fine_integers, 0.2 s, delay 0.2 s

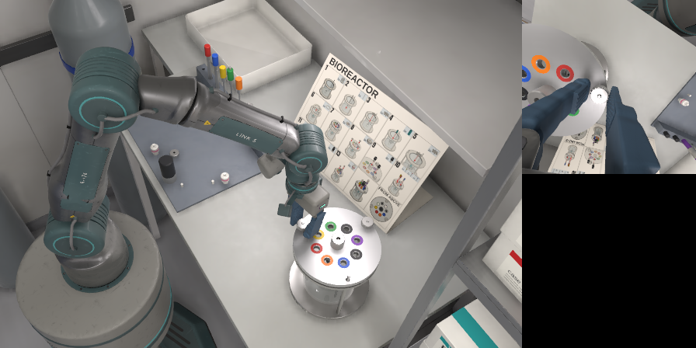R 327 -382 206, 0 0 -100, 26 97 0, 31. Base. Camera -247 -668 1223, 50 34 -80, 56 -83 0
32733,-38202,20597,-4082,-31111,-18,3112,0,0,0

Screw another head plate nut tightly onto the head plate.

31448,-38483,20596,10568,-29584,2,3112,5,-15,-2
